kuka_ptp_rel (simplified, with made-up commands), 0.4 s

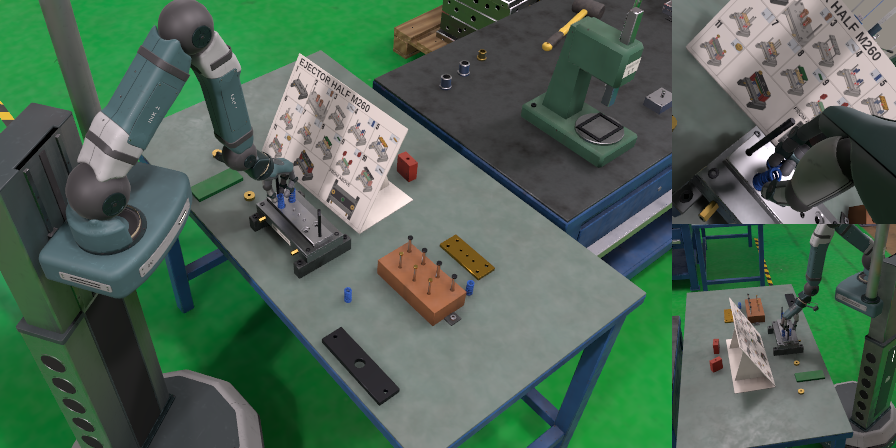R joints -63 40 133 -30 -2, 244 396 126, 2 -1 -100, 42 91 -1, 16, tips 15 30 125, 24 61 126, 6 61 125. Torso joints 782. Base. Camera 809 -815 1411, -23 65 -72, 95 32 -1

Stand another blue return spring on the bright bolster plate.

PTP_REL {A1 0.04, A2 -1.09, A3 0.41, A4 0.66, A5 -0.03}
GRIP(18.5)
SET_thumb({thumb_x -0.1, thumb_y 1.0, thumb_z -1.1})
SET_middle({middle_x -0.1, middle_y 1.2, middle_z -0.5})
